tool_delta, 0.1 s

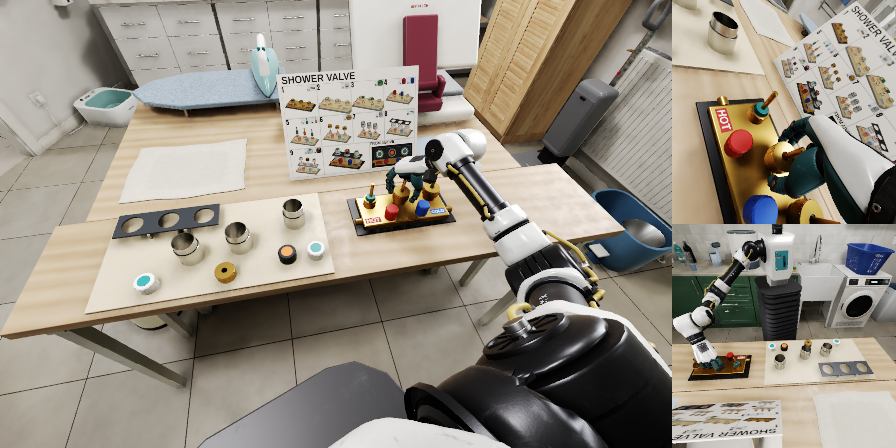R 196 572 576, 1 100 0, -76 1 65, 48, tips 15 15 125, 24 78 125, 6 78 126, -10 40 66, -21 40 60. Base. Camera 630, 1 78 63, 100 -2 0

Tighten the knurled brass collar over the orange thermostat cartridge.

R499502499499500454477t500508500i500492500m500493500r500500499l501500499 B500500500
